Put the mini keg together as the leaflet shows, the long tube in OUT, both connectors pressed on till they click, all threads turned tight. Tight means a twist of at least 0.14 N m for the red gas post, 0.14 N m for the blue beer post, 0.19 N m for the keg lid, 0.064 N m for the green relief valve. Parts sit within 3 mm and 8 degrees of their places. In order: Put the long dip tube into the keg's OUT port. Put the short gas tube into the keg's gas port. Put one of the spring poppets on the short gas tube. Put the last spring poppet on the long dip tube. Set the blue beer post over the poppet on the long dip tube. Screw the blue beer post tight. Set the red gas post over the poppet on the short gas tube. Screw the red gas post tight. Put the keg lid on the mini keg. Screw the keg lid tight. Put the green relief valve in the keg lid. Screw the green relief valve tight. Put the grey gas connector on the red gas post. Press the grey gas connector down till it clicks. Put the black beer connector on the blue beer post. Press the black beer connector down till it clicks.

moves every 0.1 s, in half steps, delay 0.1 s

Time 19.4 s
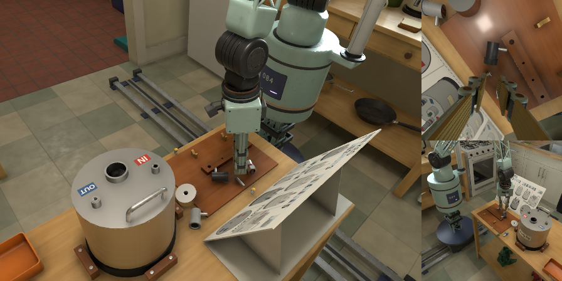C545 R534661398517598495507504600025e538467437

R500494500493554482500
R498494500493554482500
R500494502493554480500
R498496502491554482500
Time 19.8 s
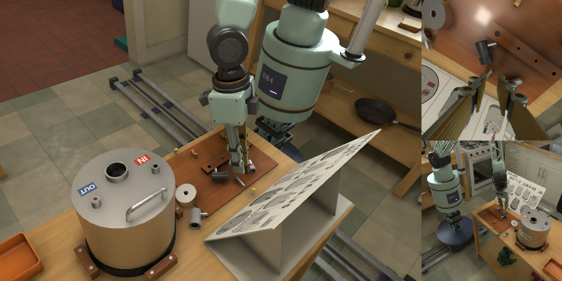C545 R534660398524596484542505591025e533466441

R496502502493554482500
R496506502493550484500
R496510502494534490500
R500512502496516494500
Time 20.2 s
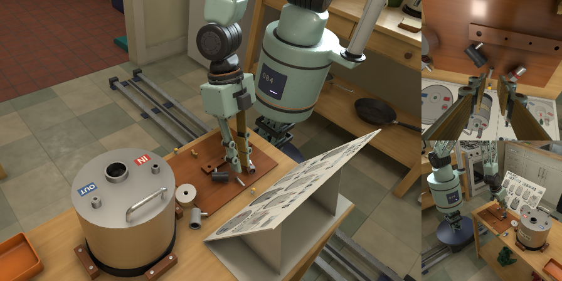C545 R533661398526591469574501567025e526468444

R500510500500506498500
hold
hold
hold
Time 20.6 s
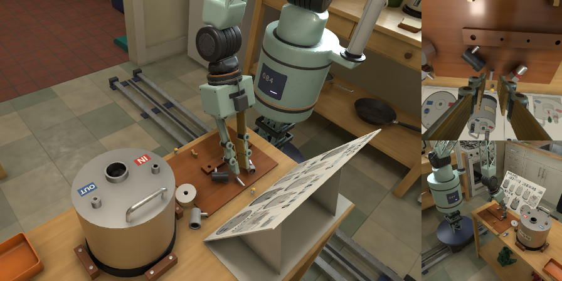C545 R533662399526590466579500561025e524469444

R502512498
R504522496500500498500
R504528492
R504526494
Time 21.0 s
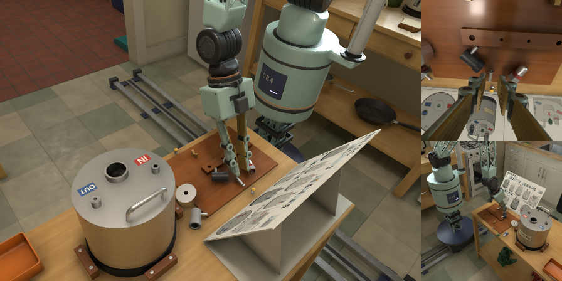C545 R534665398526590466579500561025e523472442

R504526494
R504526494
R504514496
R502506498500500500500
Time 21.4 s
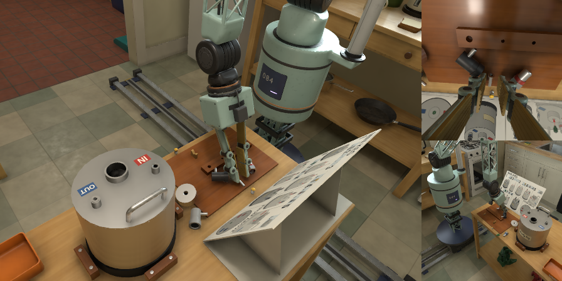C545 R535671397527590466579499561025e521477437

hold
hold
R500500502500500500475
hold
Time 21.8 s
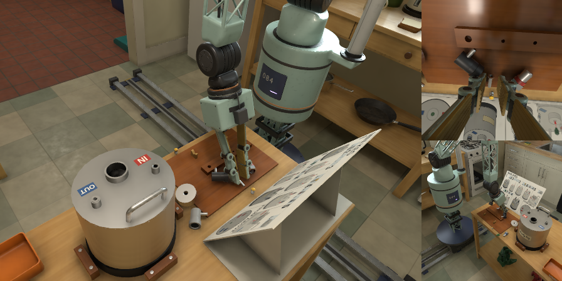C545 R535671397527590466579499561025e520478437

hold
hold
R500500498
hold
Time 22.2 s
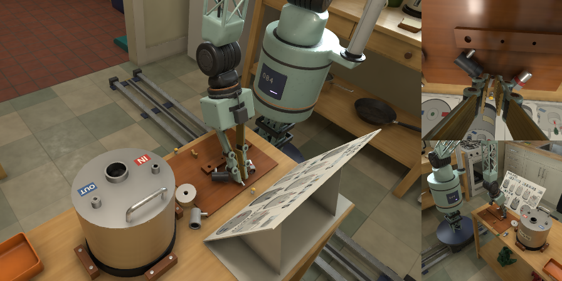C545 R535671397527590466579499561012e520478437

R500496500
R500484500
R498466500498494502500
R490436494496478510500
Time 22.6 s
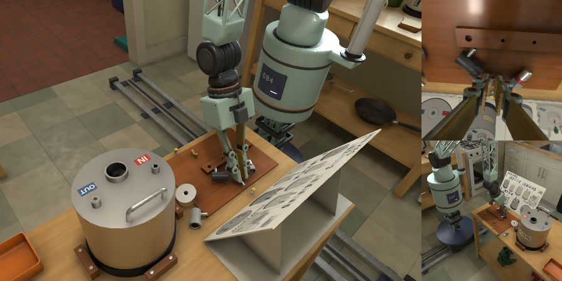C545 R535669397527590466579500562012e522474439

R480414487493462518500
R471410481495454522500
R465420477497450526500
R463432475499450530500
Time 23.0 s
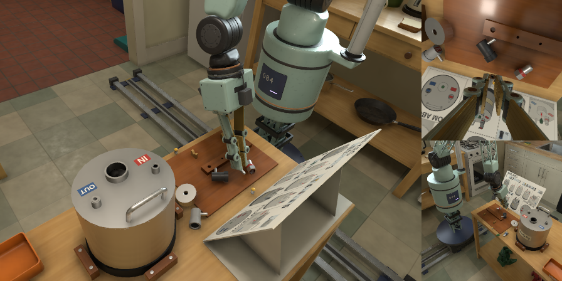C545 R531653395524592468562511578012e530463448

R463440475499450532500
R465450477501452532500
R465456479501456532500
R467462477501458532500
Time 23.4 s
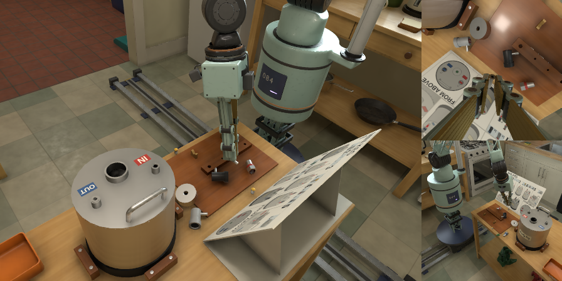C545 R522639389513596476521521596012e542452455

R471466479501460530500
R471470479501464528500
R471468483499466528500
R469470481493466534500
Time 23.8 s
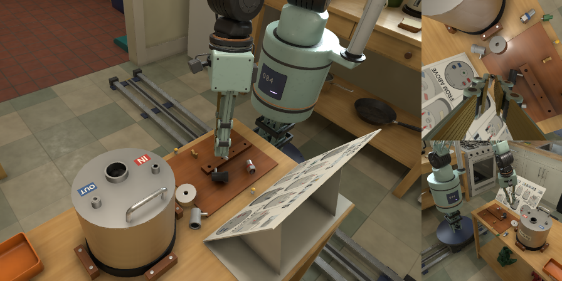C545 R516631385500598478488522597012e548448457

R467470481485468538500
R471470479479470537500
R471472481477472537500
R469474481479472539500
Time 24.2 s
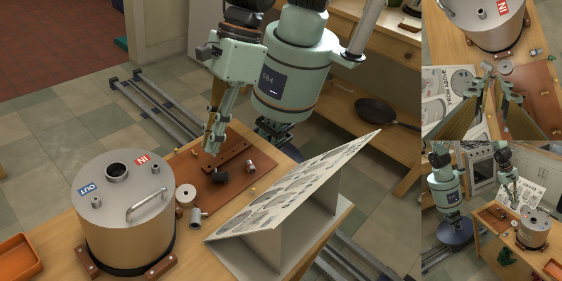C545 R509625380482592466459525588012e553444461

R463470481479470543500
R455468477480470549500
R449466470480472551500
R443464464480476553500
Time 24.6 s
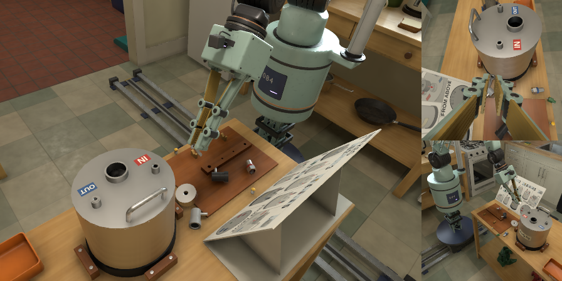C545 R501618375465577447433519572012e553445460

R433462458478480553500
R431472460481486545500
R439494464485490532500
R457510475491494518500
